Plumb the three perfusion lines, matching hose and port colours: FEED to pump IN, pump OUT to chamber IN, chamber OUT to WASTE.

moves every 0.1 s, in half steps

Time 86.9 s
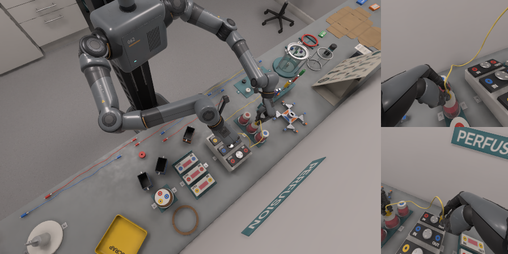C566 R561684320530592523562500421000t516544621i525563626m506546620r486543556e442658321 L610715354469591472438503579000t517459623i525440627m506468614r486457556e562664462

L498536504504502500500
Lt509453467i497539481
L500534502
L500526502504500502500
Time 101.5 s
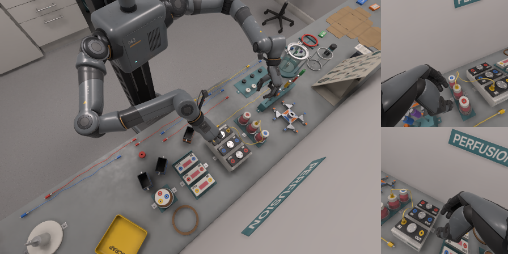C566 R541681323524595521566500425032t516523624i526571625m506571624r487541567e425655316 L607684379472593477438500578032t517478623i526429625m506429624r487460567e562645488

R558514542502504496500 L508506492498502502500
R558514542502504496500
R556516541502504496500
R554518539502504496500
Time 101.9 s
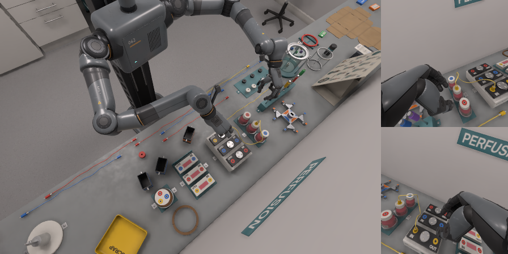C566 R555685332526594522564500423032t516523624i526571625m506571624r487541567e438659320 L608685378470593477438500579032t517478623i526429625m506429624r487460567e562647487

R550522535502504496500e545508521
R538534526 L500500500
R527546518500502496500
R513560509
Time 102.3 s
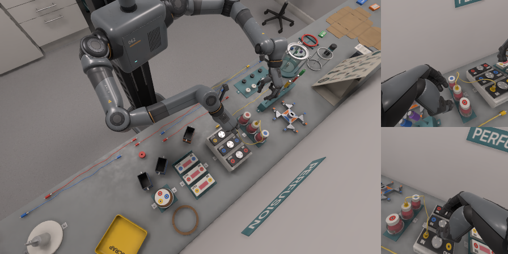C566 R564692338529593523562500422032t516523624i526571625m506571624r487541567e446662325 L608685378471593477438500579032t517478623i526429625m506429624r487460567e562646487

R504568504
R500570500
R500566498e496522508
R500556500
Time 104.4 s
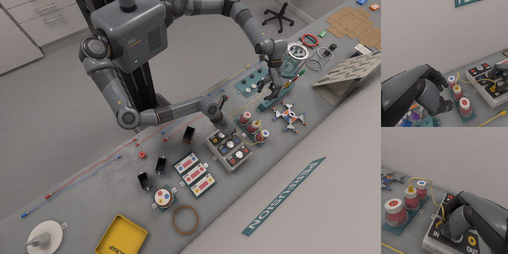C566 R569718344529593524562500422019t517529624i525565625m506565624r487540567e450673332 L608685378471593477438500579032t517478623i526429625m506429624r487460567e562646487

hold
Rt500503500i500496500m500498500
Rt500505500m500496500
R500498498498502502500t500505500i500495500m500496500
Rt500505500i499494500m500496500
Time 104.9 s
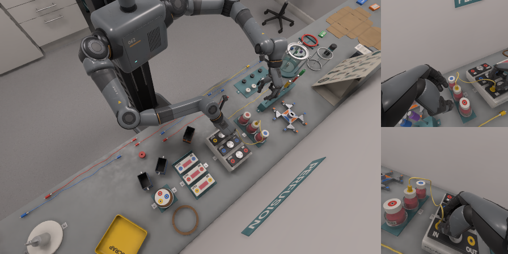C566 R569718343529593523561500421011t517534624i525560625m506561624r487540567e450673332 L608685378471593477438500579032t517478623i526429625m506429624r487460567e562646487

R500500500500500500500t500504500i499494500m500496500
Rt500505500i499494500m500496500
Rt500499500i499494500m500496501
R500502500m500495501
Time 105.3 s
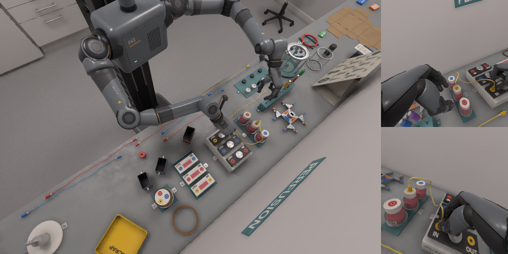C566 R569718343529593523561500421003t517536624i524554626m506557625r487540567e450673332 L608685378471593477438500579032t517478623i526429625m506429624r487460567e562646487

R502504500i499493499m500495500
R502510502m500494499
R500516502m500494500
R500524502m500495500
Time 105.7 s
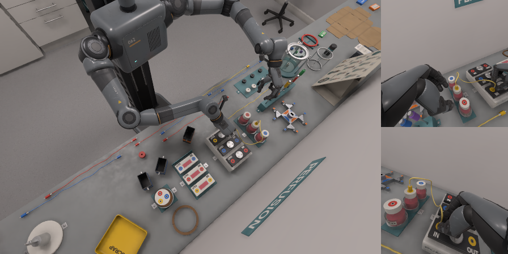C566 R569719343530593523562500421000t517532624i524548624m506550625r487540567e450674333 L608684378471593477438500579032t517478623i526429625m506429624r487460567e562646487

R500530500t501510497i500496498m500498498r500500499
R498536500m500499498r500500498
R498540500r500500497
R500540498t501510498
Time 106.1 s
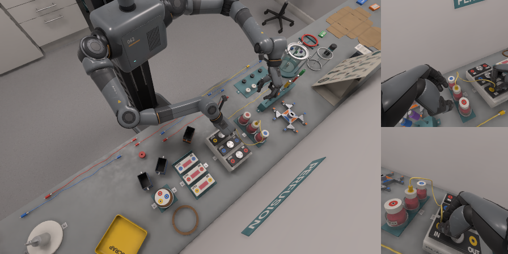C566 R570719344531592523562499421000t517533624i523547623m506548623r487540564e450674333 L607684378471593477438501579032t517478623i526429625m506429624r487460567e562646487

hold
hold
hold
R498530500e500502500
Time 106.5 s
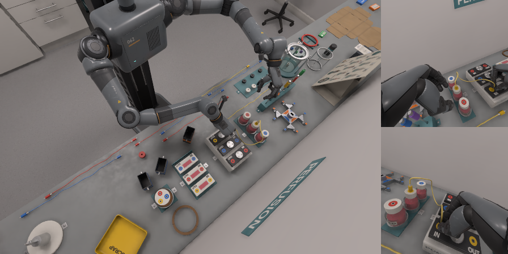C566 R569719344531592523562499421000t517533624i523547623m506548623r487540564e450674333 L607684378471593477438501579032t517478623i526429625m506429624r487460567e562646487

R498520500500500502500e498498498
R500512500
R500504500r500500499
R500504502498500500500
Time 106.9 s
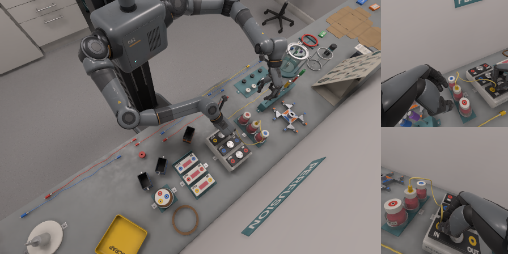C566 R569719343530592523562500421000t517534624i523547624m506548623r487540563e450673332 L608685378471593477438500579032t517478623i526429625m506429624r487460567e562646487

R500504502
R500504500500500500500
hold
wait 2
Rt500506498i500502500m500504500r500500501
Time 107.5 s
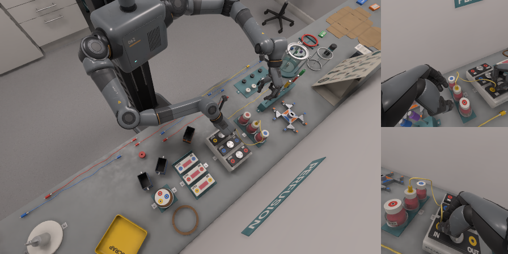C566 R569719344531592523561499421000t517534624i523547624m506548623r487540563e450673332 L608684378471593477438500579032t517478623i526429625m506429624r487460567e562646487

Rt500500499i501511501m500511501r500500503
Rt500495500i501515502m500516502r500500504
Ri502517500m500513501
Rt500494500i501514499
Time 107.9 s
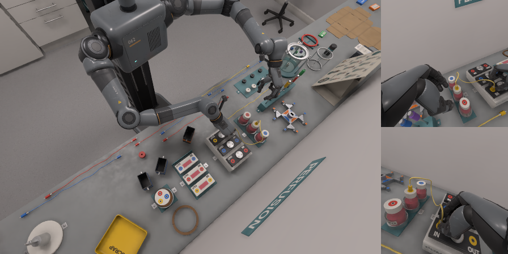C566 R569719344531592523561499421014t517531624i525560625m506563625r487540566e450674332 L608685378471593477438500579032t517478623i526429625m506429624r487460567e562646487

Rt500497500i501506499
Rt500499500i500501500
hold
Rt500501500i500498500
Ri500499500
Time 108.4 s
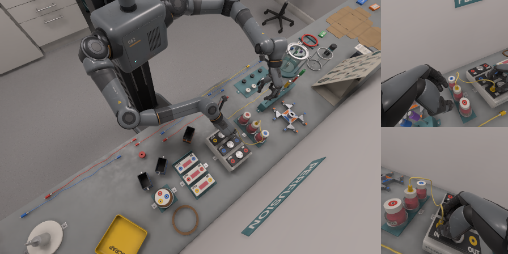C566 R569719344531592523561499421021t517528624i525566625m506565624r487540567e450674332 L608685378471593477438500579032t517478623i526429625m506429624r487460567e562646487

R496500498
R492498496
R489496491500500502500
R485496489
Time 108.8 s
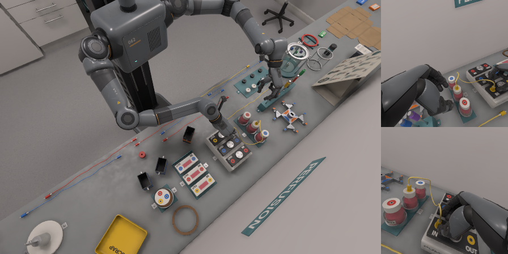C566 R568719342530593523562500421020t517529624i525565625m506565624r487540567e449673332 L608685378471593477438500579032t517478623i526429625m506429624r487460567e562646487

hold
R496500498
hold
hold
Rt500494500i501506500m500506500 L492492508502498498500
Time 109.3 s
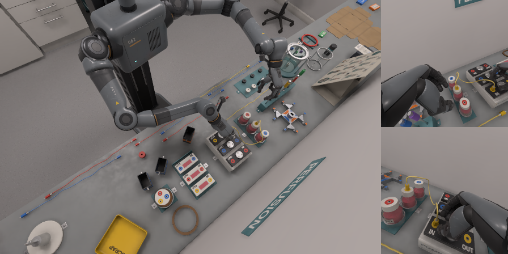C566 R567719342530593523562500421020t517529624i525565625m506565624r487540567e447673331 L608685378471593477438500579032t517478623i526429625m506429624r487460567e562646487

L481484517504494496500
R498498500 L468470528506490492500
L458462538509486490500
R496494498t500499500 L458464538509486490500
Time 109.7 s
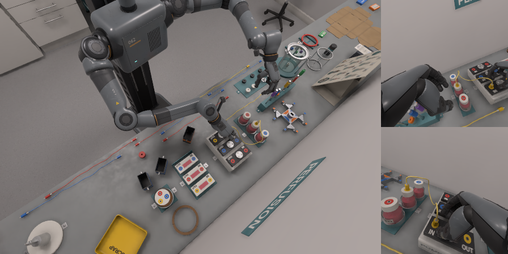C566 R567718341530593523562500421031t517523624i526571625m506571624r487540567e447673331 L602679384477595479433500574032t517478623i526429625m506429624r487460567e560640495

R490488493 L466470530506490492500
R483476487 L481484517504494496500
R477464481 L492494506
R473450474 L498498500
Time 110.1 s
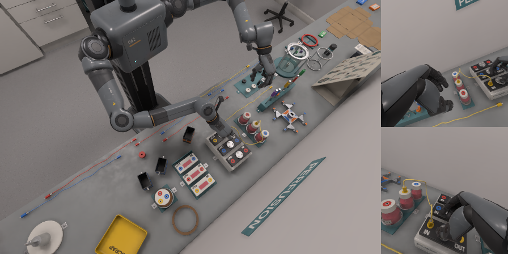C566 R563713339530593523561500421032t517523624i526571625m506571624r487540567e444672328 L597675388482597481429501570032t517478623i526429625m506429624r487460567e557634500

R469436476e474468470
R475420482e482460473
R481412487e489460479
R477416485498498502500e485460479
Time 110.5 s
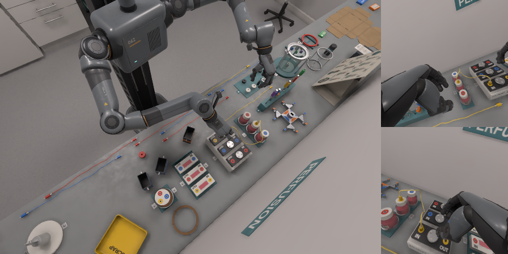C566 R558697335530593523561500421032t517523624i526571625m506571624r487540567e439664322 L597674388482597481429500570032t517478623i526429625m506429624r487460567e557635500

R465428476498496504500
R448444463498494504500
R433458450496494506500
R419468443496492506500
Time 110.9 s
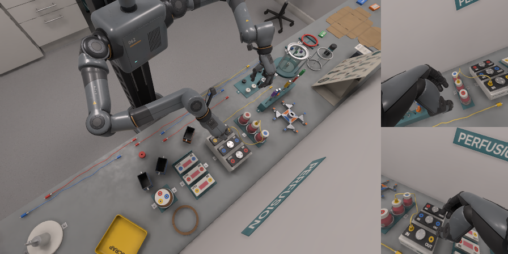C566 R547684327527594521564499423032t517523624i526571625m506571624r487540567e429657317 L597675388482597481429500570032t517478623i526429625m506429624r487460567e557635500

R415474443496492506500e415468483
R417474441496492506500e417464489
R419474443496492508500e420464495
R425476447496494508500e430464500
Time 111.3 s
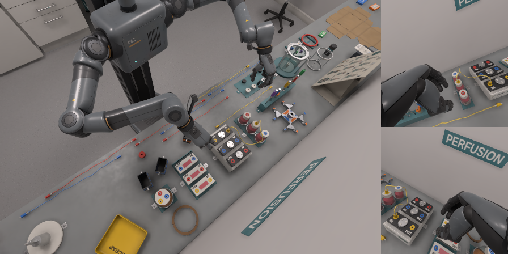C566 R528678314521596519569499428032t517523624i526571625m506571624r487540567e411650315 L597675388482597481429500570032t517478623i526429625m506429624r487460567e557635500

R435478454498494506500e436468504
R454484467498496504500e454478505
R473490480498498502500e472486504
R489498491500498502500
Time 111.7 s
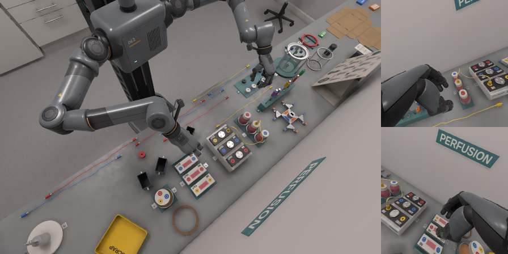C566 R517674306519597518571499430032t517523624i526571625m506571624r487540567e400645316 L597675388482597481429500570032t517478623i526429625m506429624r487460567e557635500

R496500496
hold
hold
B500500502
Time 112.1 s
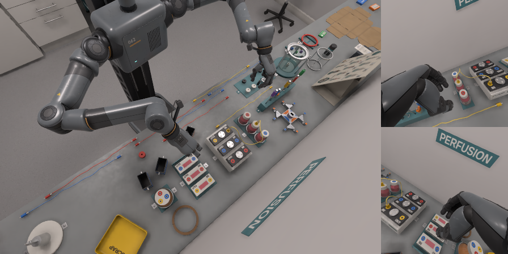C566 R516674305518597518572500430032t517523624i526571625m506571624r487540567e400644316 L597675388482597481429500570032t517478623i526429625m506429624r487460567e557635500

B500500510
B500500526
B500500544
R504498504 L504500506 B500500558
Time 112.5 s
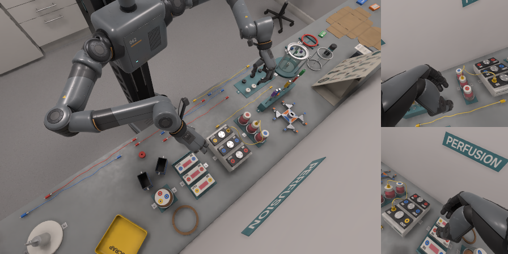C566 R525675311517597520576500435032t517523624i526571625m506571624r487540567e408644314 L600675399483597480424500565032t517478623i526429625m506429624r487460567e553635508

B500500564
R502498504 B500500563
B500500557
B500500546
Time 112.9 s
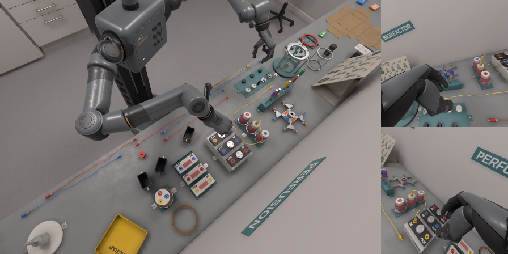C566 R549674331512597522587500451032t517523624i526571625m506571624r487540567e434644310 L606675431487597477413500550032t517478623i526429625m506429624r487460567e538634528

B500500531
R498502498 L498500496 B500500513
R496502496 L498500494
R496500494
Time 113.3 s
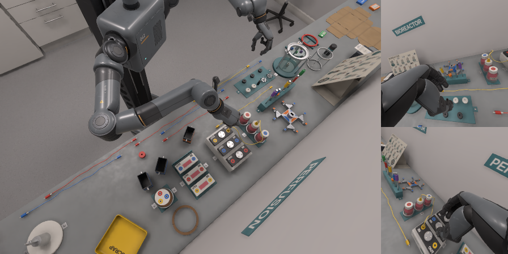C566 R555674337511597523590500456032t517523624i526571625m506571624r487540567e441644310 L606675441489596476410500544032t517478623i526429625m506429624r487460567e533635534

hold
hold
hold
hold
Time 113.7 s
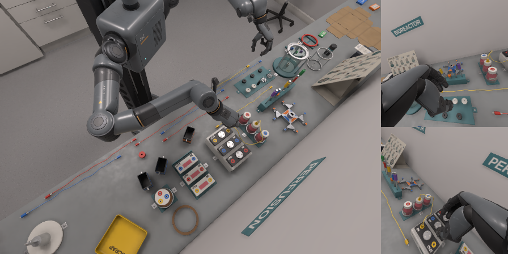C566 R555674336511597523590500456032t517523624i526571625m506571624r487540567e440644310 L606675439489597477411500545032t517478623i526429625m506429624r487460567e533635534

hold
hold
Lt500501500i500499500
Lt500507502i501491502m500509495
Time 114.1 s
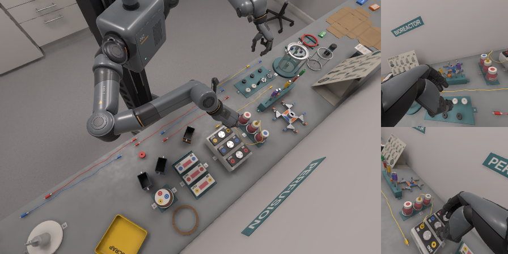C566 R555674336511597523590500456032t517523624i526571625m506571624r487540567e440644310 L606675439489597477411500545033t517478623i526429625m506429624r487460567e533635534

Lt500519502i502479502m500521481
Lt500529499i503471499m500526462
Lt500528497i502476497m500518461
Lm500506472
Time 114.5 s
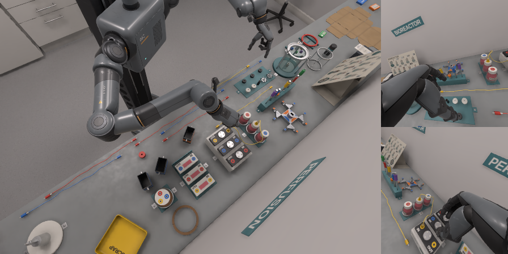C566 R555674336511597523590500456032t517523624i526571625m506571624r487540567e441644310 L606675440489597477411500545060t517504624i528400625m506456589r487460567e533635534

hold
Lm500500495
L500500498i500499500
hold
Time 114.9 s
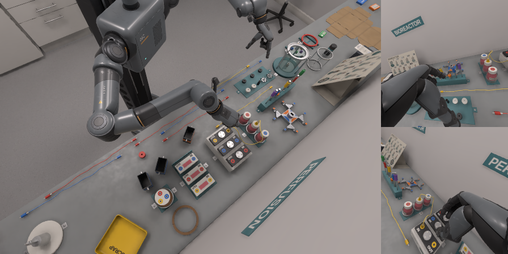C566 R555674336511597523590500456032t517523624i526571625m506571624r487540567e441644310 L606675440489597477411500545071t517513622i529395624m506456576r487460567e533635534

R498500498 Lm500500499
hold
L498500500t500491502i500503501
R496498498 L492504496500502500500t500485502i499508502
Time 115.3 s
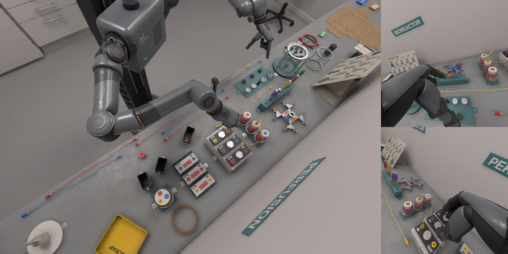C566 R555674336511597523590500456032t517523624i526571625m506571624r487540567e440644310 L606675439489597477411500545069t517511622i529395624m506456575r487460567e533635534

R492498494 L485508487t500483498i499511501
R485496485 L475512474502504498500t500488494i499512500
R479494479502500498500 L464518464504506496500t500490488i499510496
R475492474 L457520453504508496500t500489486i499511490
